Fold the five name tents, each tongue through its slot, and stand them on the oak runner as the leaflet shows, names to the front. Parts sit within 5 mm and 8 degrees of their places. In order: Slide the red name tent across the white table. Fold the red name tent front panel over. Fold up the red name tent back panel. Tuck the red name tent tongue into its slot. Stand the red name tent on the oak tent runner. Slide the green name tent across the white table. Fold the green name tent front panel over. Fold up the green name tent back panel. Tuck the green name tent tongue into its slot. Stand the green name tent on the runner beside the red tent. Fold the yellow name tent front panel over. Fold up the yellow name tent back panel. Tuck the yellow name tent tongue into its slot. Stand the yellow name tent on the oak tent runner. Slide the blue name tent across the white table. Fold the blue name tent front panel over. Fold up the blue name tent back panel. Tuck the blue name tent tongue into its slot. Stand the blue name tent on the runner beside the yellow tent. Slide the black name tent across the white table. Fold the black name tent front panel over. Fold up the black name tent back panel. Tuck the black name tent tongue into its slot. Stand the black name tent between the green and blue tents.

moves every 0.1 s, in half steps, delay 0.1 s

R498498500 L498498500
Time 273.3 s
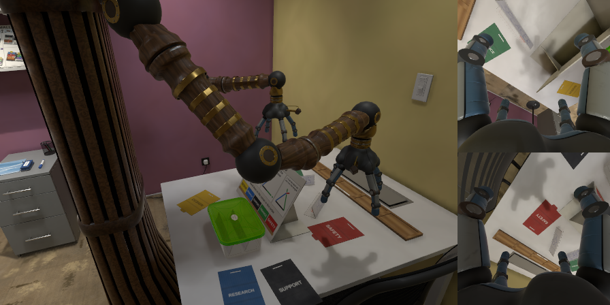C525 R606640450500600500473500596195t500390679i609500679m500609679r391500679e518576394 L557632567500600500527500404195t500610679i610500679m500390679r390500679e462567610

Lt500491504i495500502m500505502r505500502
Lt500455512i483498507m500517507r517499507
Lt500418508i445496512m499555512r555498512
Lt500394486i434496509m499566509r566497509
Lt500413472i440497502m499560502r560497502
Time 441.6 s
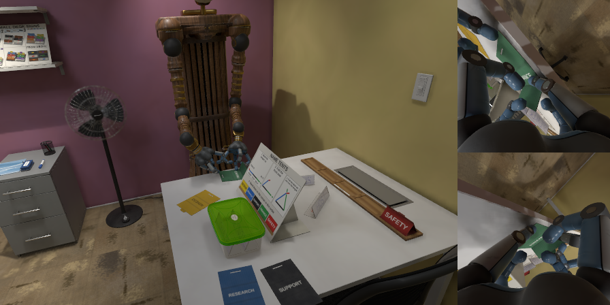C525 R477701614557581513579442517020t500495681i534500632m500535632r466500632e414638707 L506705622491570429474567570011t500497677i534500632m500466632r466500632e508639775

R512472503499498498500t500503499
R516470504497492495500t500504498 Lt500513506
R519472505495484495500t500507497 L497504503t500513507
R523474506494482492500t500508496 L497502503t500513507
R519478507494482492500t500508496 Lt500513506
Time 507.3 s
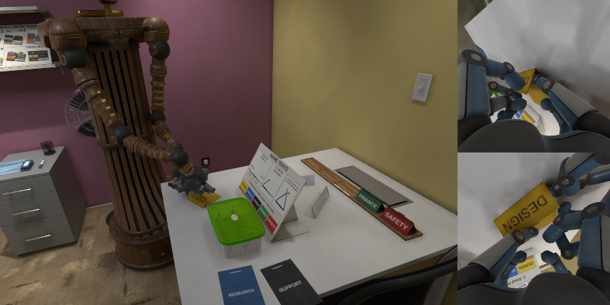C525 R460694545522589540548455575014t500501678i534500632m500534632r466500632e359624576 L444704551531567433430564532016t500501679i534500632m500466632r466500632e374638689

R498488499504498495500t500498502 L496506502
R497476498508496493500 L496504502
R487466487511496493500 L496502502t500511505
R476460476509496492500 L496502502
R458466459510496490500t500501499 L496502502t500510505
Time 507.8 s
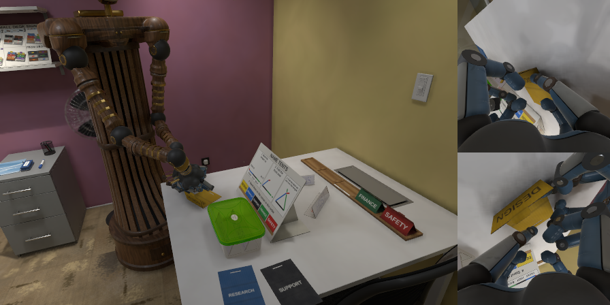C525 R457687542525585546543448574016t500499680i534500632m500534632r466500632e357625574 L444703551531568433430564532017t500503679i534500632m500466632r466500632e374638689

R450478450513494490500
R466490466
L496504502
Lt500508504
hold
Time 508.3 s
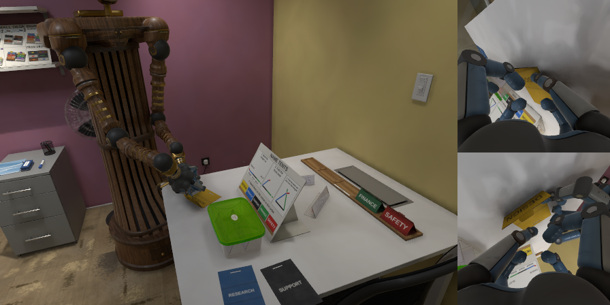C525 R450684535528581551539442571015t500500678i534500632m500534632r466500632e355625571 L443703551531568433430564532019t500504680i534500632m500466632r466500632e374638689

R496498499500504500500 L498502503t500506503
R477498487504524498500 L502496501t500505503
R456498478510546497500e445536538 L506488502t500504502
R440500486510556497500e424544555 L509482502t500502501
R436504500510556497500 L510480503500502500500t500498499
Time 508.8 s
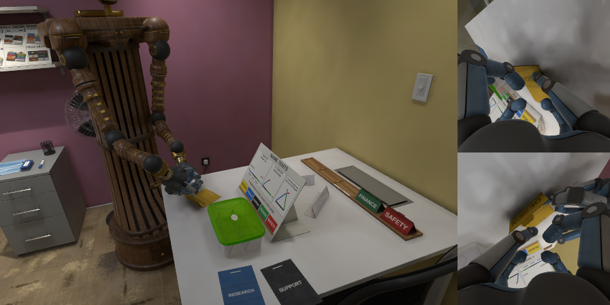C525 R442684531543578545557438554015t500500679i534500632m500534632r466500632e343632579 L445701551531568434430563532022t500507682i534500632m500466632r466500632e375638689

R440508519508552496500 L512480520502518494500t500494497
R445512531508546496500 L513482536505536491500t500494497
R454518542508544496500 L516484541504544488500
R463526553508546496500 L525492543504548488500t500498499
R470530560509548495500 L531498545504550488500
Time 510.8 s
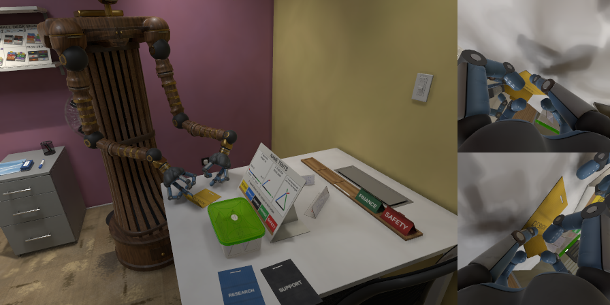C525 R443702549564571471546434441015t500500679i534500632m500534632r466500632e301640609 L470701575459581458557559558015t500500679i534500632m500466632r466500632e417637670

hold
hold
R498500499 L498498499
hold
hold
R498512503 L491506498
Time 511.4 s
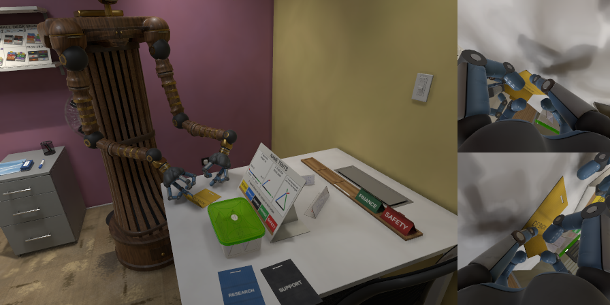C525 R443702549564571471546433442015t500500679i534500632m500534632r466500632e301640609 L470701575459581458556559558015t500500679i534500632m500466632r466500632e417637670

R496524505500498500500 L484514495500498500500
R498518503 L485518493
R497510500501498498500 L489516491
L489510491
L487504490
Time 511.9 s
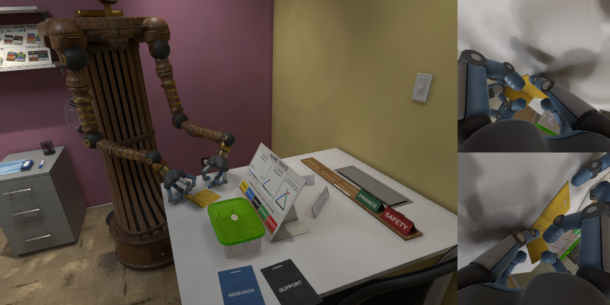C525 R442705550565570472547433442010t500505675i534500632m500534632r466500632e301640609 L467705573459581457556559558012t500498677i534500632m500466632r466500632e416637670

Rt500494504 L487500487
L487500487t500504502
Rt500492505 L489494491t500504502
Rt500490506 L489488494t500504502
L492486497
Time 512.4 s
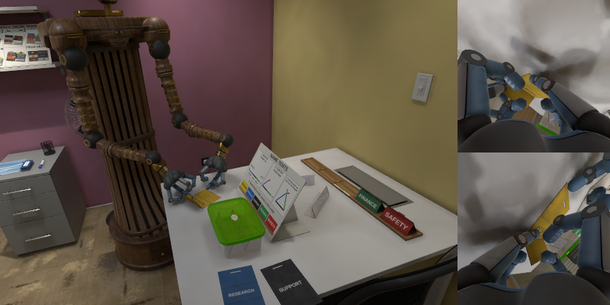C525 R442705549565570472547433442009t500505676i534500632m500534632r466500632e301640609 L465704570460581457556559559017t500502680i534500632m500466632r466500632e416637670

Rt500492504 L492484497
Rt500491505 L492482497t500498499
L494480495t500497498
Rt500489505 L491476493t500495498
Rt500488506 L489472491t500495497
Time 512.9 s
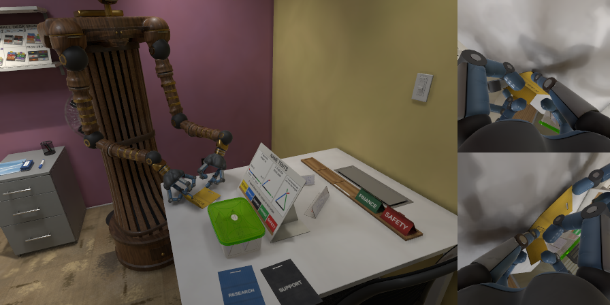C525 R442705549565570472547433442010t500505676i534500632m500534632r466500632e301640609 L464699569460581457556559559019t500504681i534500632m500466632r466500632e415637670

Rt500487506 L487470490496508499500t500494497
R498504503t500484508 L489470489492514497500t500498499
R498502503t500484508 L489474489491516498500
Rt500484508 L490478490491518498500t500501501
R496504505t500485507 L502490501490518497500t500501500
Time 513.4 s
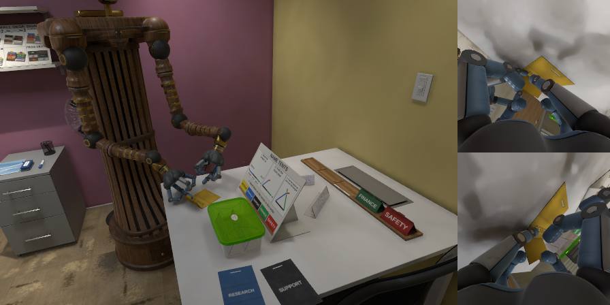C525 R443704549566570471546433442013t500501678i534500632m500534632r466500632e301640609 L460691566456579458564561548014t500500679i534500632m500466632r466500632e416637668

R496504505 L515508517490518497500
R496504505t500485506 L528528529491518498500
Rt500486506 L532544530491516498500
L519550512492516497500
Rt500488506 L500544490491516495500
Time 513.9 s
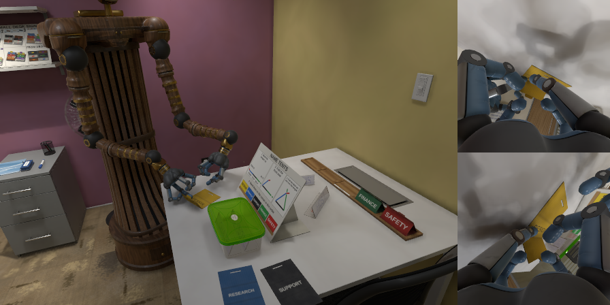C525 R443704549565570471547433442016t500499679i534500632m500534632r466500632e301640609 L467700571451576458572563530015t500500678i534500632m500466632r466500632e421636667

R498506503 L489524476491518495500
L485500468492516494500
L482478471492516494500
L479466475492516497500
Rt500489506 L477464474491516498500
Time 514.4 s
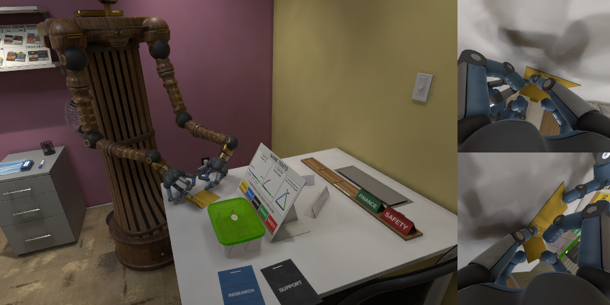C525 R443704549565570472547433442016t500499679i534500632m500534632r466500632e301640609 L462699564447575461578562513015t500500678i534500632m500466632r466500632e424634663

L474472472490518497500
L471482469490518497500
L471490469491516498500
L473498473
Rt500487506 L474502475498502499500
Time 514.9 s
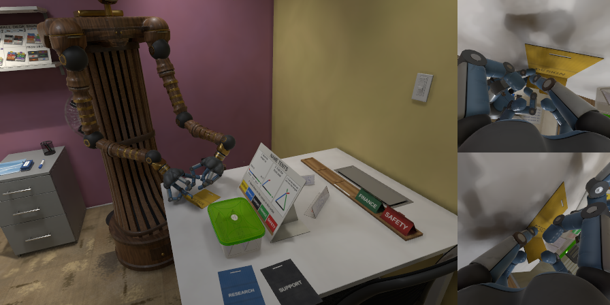C525 R443704549566570472546433442015t500500679i534500632m500534632r466500632e301640609 L455695556443573463580561497015t500500678i534500632m500466632r466500632e425633659

L479506478
Rt500486506 L484508485
Rt500485506 L487506490
R498504503t500486506
Rt500488505 L512492514
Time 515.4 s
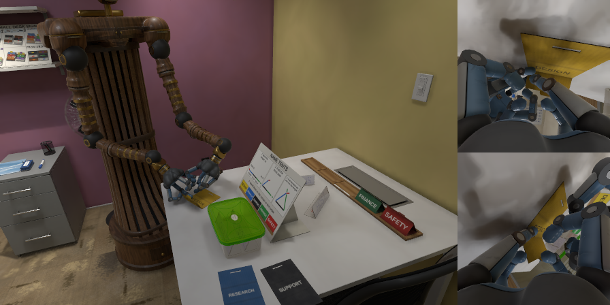C525 R443703549566570471546433442016t500498679i534500632m500534632r466500632e301640609 L451697552443573463580560497015t500500678i534500632m500466632r466500632e425633658

R496504505t500490505 L528486532
L538496543
R498502503 L539508544
R499498502 L529508531503494502500
R500496500t500489505 L516502515506486505500
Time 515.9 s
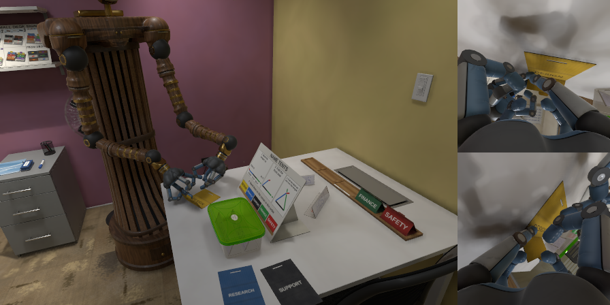C525 R442703549565570472547433442018t500497681i534500632m500534632r466500632e301640609 L460697561443573462579561499015t500500678i534500632m500466632r466500632e426633661

R500494497 L508500506508482506500
R500492497 L506500505509482505500
R500492497t500494502 L505500504509484505500
R500490497t500496501 L503500500508484506500
R501488496t500499500 L502498497506482505500
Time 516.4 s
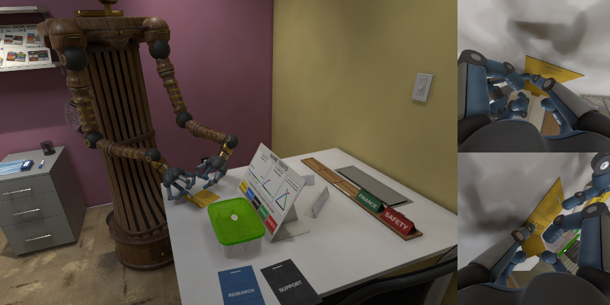C525 R443701548565570472547433442026t500489684i534500632m500534632r466500632e301640608 L462697562446573458574565517015t500500678i534500632m500466632r466500632e425634662

R500488497t500508496 L501498496506482505500
R482490506500498500500t500510495 L500498497506484505500
R464494517501496498500t500508496 L501498498506484505500
R457496522501494496500t500504498 L501498498508482506500
R458494518502494494500 L502498497508482506500
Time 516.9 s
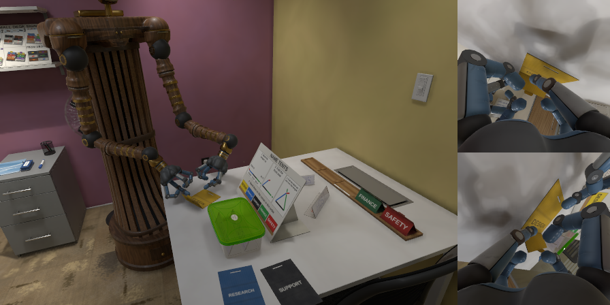C525 R437699551567570474548433443016t500499679i534500632m500534632r466500632e295639612 L463697561449573455567567533015t500500678i534500632m500466632r466500632e423635663

R462492503504494495500t500501500 L502500497506482505500
R469490488502494497500 L502500497506482505500
R469490481502494497500 L502498497506484505500
R471490479502494497500 L504498495506484505500
R478490473504492495500 L502498497508482506500
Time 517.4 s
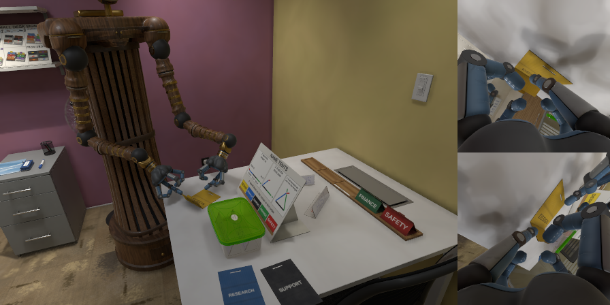C525 R428696548570568480549433444015t500500679i534500632m500534632r466500632e288638614 L465697559453574452556567548015t500500678i534500632m500466632r466500632e421635664

R487492464504494495500 L502498497509482505500
R492492458502494497500 L502498497508484503500
R493492457502494497500 L502498497506484505500
R505494458502494497500 L502498497506482505500
R518496458502494497500 L502498497506482505500
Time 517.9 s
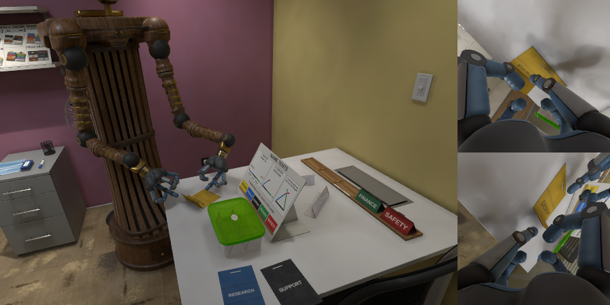C525 R427694537574566486550433445015t500500679i534500632m500534632r466500632e292639610 L466697558458576450544565562015t500500678i534500632m500466632r466500632e420636665

R522498459502494497500 L504500498508484506500
R523498457502494497500 L504500498508484506500
R529498464502494497500 L502498497506482505500
R532496469502494497500 L501498496506482505500
R531498474502494497500 L501498496506482505500
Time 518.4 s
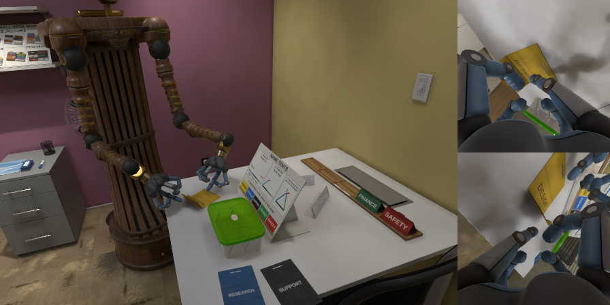C525 R434694526577564493551433446015t500500679i534500632m500534632r466500632e304640603 L467697557462577449528562573015t500500678i534500632m500466632r466500632e419636665

R528498474502496497500 L502498497506484505500
R517498485 L501500498
hold
L499498502500500500500
R499498502
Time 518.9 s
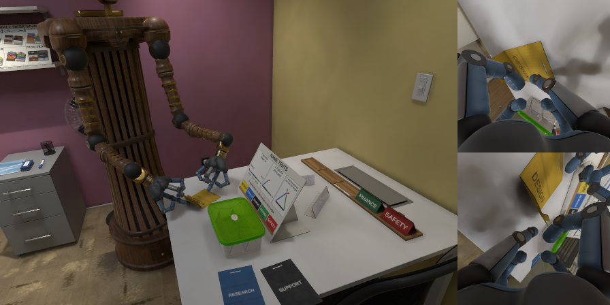C525 R438694523578563495551433447015t500500679i534500632m500534632r466500632e310640600 L468697556464578448521561576015t500500678i534500632m500466632r466500632e418636665

hold
hold
R500464500498504503500 L499462502498508496500
R499428502495508506500 L497426500497516490500
R499414504495508506500 L499412502499520489500
R500420510495510506500 L498418509497522490500
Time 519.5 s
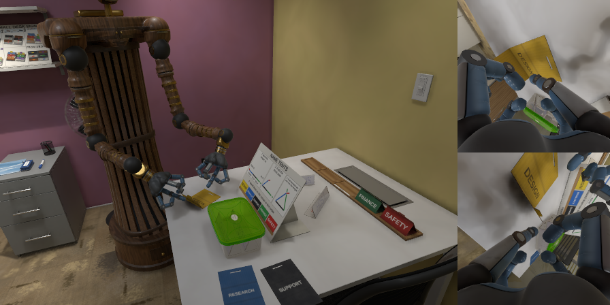C525 R438684523576565491551433446015t500500679i534500632m500534632r466500632e308640601 L468687556464579450530560574015t500500678i534500632m500466632r466500632e419636665

R505442532494512508500 L498438532497522490500
R507470559492510507500 L495466558497524490500
R507494575492510507500 L496492573496522492500
R508512580494510508500 L497514572495518493500
R509524576495510506500 L497538549498512496500
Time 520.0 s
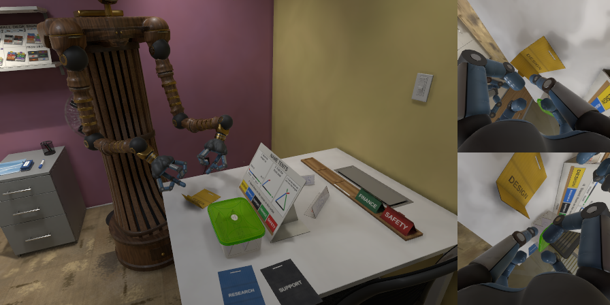C525 R440675536569569479550433445015t500500679i534500632m500534632r466500632e302640605 L467677569462581455550559564015t500500678i534500632m500466632r466500632e416637670

R506534566496508505500 L499556524498506499500
R503546541 L498564509500504500500
R501558518 L499562504
R498560506500500500500 L499560502
R498558503 L499556502
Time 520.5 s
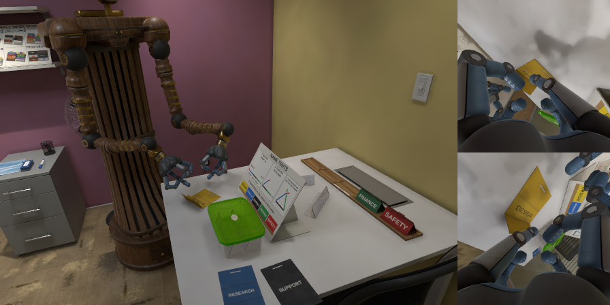C525 R442687547566571474550434444015t500500679i534500632m500534632r466500632e299640607 L467693575460581456553559560015t500500678i534500632m500466632r466500632e414638672

R497558500 L497532500
R497554500 L499508502
R497532500
hold
R499500502
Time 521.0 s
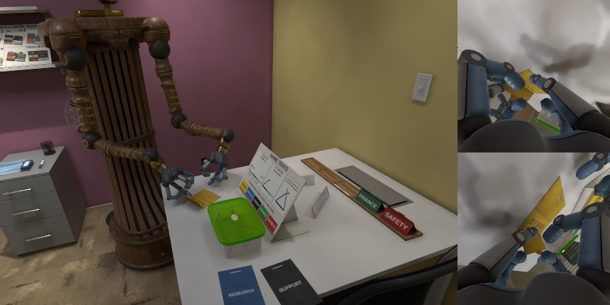C525 R442700547566571474549434444015t500500679i534500632m500534632r466500632e300640607 L467699575461581456554559560015t500500678i534500632m500466632r466500632e414638672

hold
hold
hold
R497496500
hold
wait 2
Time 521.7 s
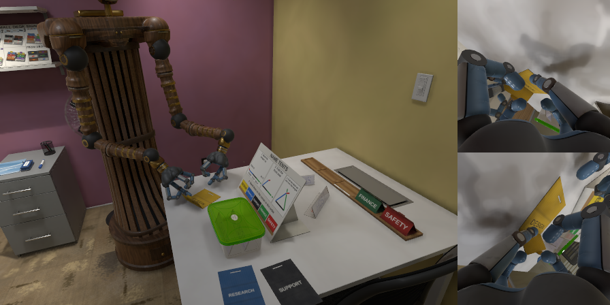C525 R441700548566571474550434444015t500500679i534500632m500534632r466500632e300640607 L467699575461581456554559561015t500500678i534500632m500466632r466500632e414638672

R499504502500502500500 L498504499
R499512504 L498510499
R500522503 L495514496
R499526502 L492516491
R497518500 L490518490
R497508500 L489516491
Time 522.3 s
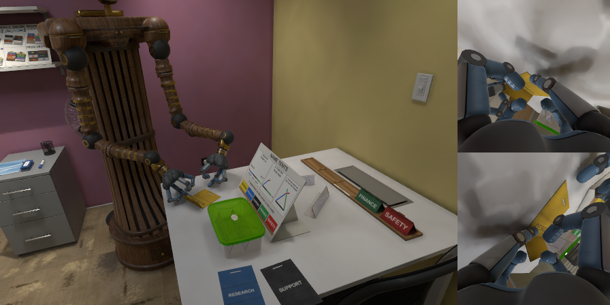C525 R442705548566571474549434444011t500503677i534500632m500534632r466500632e300640607 L466703573461581456554559560015t500500678i534500632m500466632r466500632e415638671

R497506500t500496502 L489510491
Rt500494503 L487502490t500500501
Rt500493504 L487500487t500501501
L487500487t500503502
Rt500492505 L490494490
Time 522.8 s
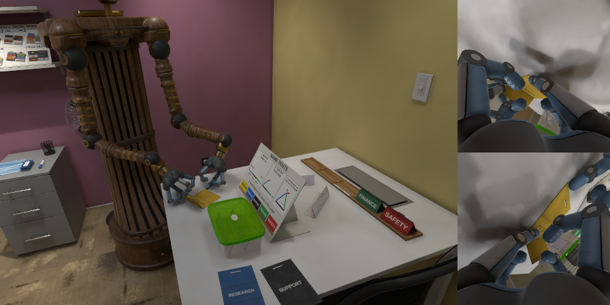C525 R442705548566571474549433444010t500504676i534500632m500534632r466500632e300640606 L464705570461581456554559561012t500497678i534500632m500466632r466500632e414638671

Rt500490505 L492488494t500504502
Rt500490505 L494486495
Rt500490505 L494484495
Rt500488506 L495480496t500498499
L494478495t500496498
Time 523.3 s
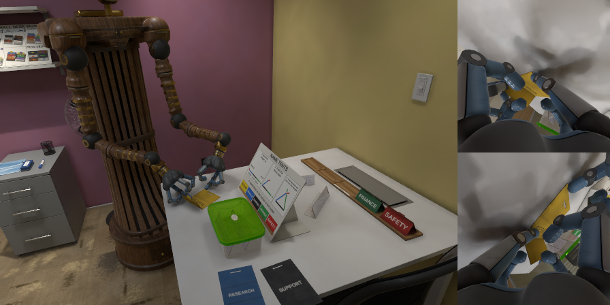C525 R442705548566570474549433444011t500504676i534500632m500534632r466500632e300640606 L463702569461581456554559561019t500505681i534500632m500466632r466500632e414638671

Rt500487507 L492476494t500495497
L491472493500502500500t500494497
Rt500487507 L489470489496510499500t500494497
R498506503t500486507 L486472486491516498500t500495497
R498504503 L484474482490518497500t500496497
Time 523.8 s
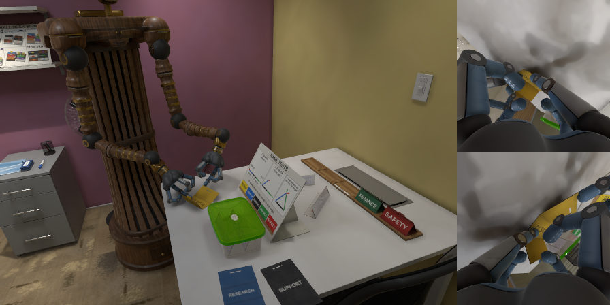C525 R442705547566570473549433444012t500503678i534500632m500534632r466500632e300640606 L461694567460581456557559557015t500500679i534500632m500466632r466500632e414638670

L486478486490518497500
R496504505t500486506 L499492502491518498500
R496502505 L514508518491518498500t500498499
Rt500486506 L528528529490516497500
R496504502 L532544530490516497500t500501501
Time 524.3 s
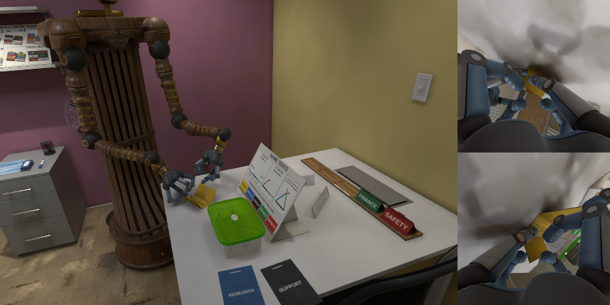C525 R442704547566570474549433444015t500499679i534500632m500534632r466500632e300640607 L461693567455578456567562541012t500497676i534500632m500466632r466500632e417637669

R496504502 L519548512491518495500t500503502
Rt500489505 L502544491491518495500t500503502
L491524475492516497500
Rt500490505 L485500468494516495500
L482478471492516494500
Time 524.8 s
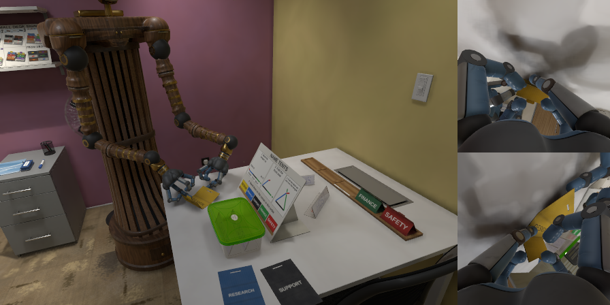C525 R442704547566570474549433444016t500498679i534500632m500534632r466500632e300640607 L464703567449575458574563524015t500500679i534500632m500466632r466500632e422635665

Rt500491505 L481466475491516495500
L477466474491516495500
L472472471491516495500
Rt500488505 L471482469490518497500
L472490468491516498500
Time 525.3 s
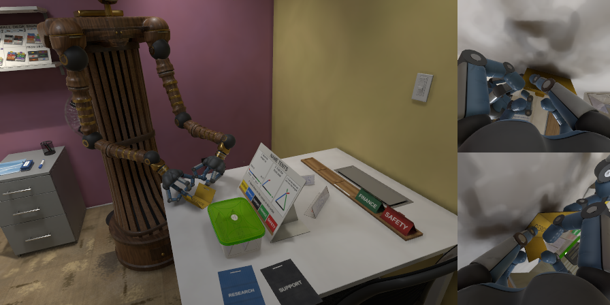C525 R442704547566570474549433444015t500499679i534500632m500534632r466500632e300640607 L458696559446574460579561506015t500500679i534500632m500466632r466500632e423634662

L474498469496510499500
Rt500491504 L475502473
L478506480
L484508485
L489506489
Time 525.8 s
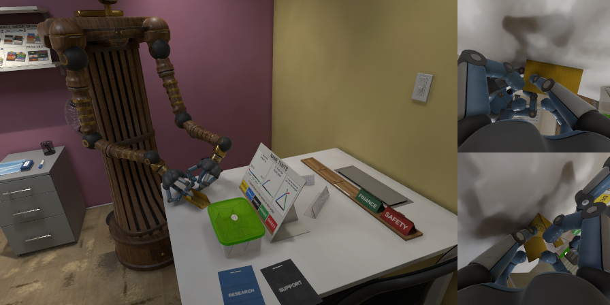C525 R442704547566570474549433444016t500499679i534500632m500534632r466500632e300640607 L451696552444573461580560499015t500500679i534500632m500466632r466500632e424633658

R498504503t500492504 L495502496
R498502503 L510492513
L525486533
R496500505t500493504 L537496544
L538510545500498500500
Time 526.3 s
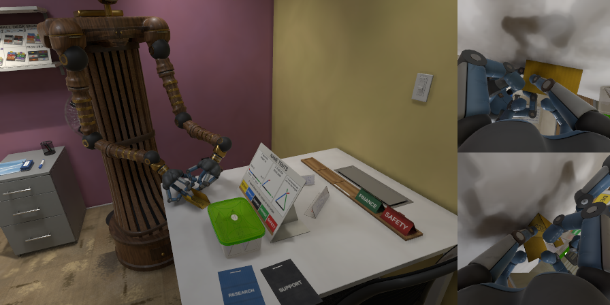C525 R442703547566570474549433444016t500498679i534500632m500534632r466500632e300640607 L454695555444573461580560499014t500500679i534500632m500466632r466500632e424634660

R497498500t500494503 L528508532503492502500
R500494497 L513504516506486505500
R501492496t500495502 L509500507508484506500
R499490494t500497501 L509498505508484506500
R500490497t500498501 L506498502506482505500
